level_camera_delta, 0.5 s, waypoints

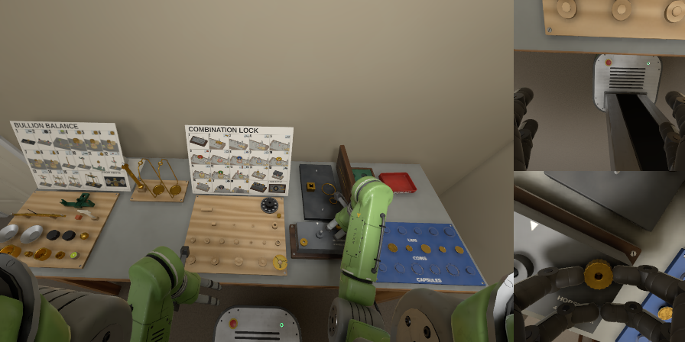R 297 724 287, 0 100 0, 90 0 43, 22, tips 19 -19 130, 18 18 131, -18 8 127, -18 -8 127. L -183 676 87, 0 100 0, 100 0 -2, 126, tips 18 74 147, 18 -74 147, -18 -74 147, -18 74 147. Base. Camera 796, 0 79 61, 100 0 0

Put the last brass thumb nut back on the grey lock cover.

R508497509500425500514t500494500i500509499m500514502r500486502 L500500500500500500500 B500500500
